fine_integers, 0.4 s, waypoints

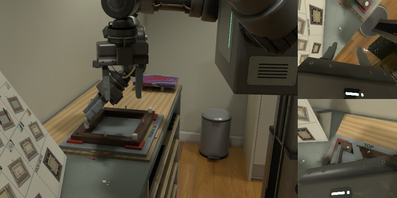R 541 1 95, 66 26 -70, 37 -93 0, 30. L 399 235 236, 0 0 -100, -96 -28 0, 62. Base. Camera 300 968 472, 5 -95 -32, -100 -5 1
54085,66,9478,-27239,-5244,-11346,3046,39869,23539,23619,25075,-18874,-4,6170,0,0,0

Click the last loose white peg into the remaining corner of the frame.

54002,-75,6137,-27246,-5248,-11349,3046,39875,23546,23617,25075,-18875,-5,6170,1,0,0
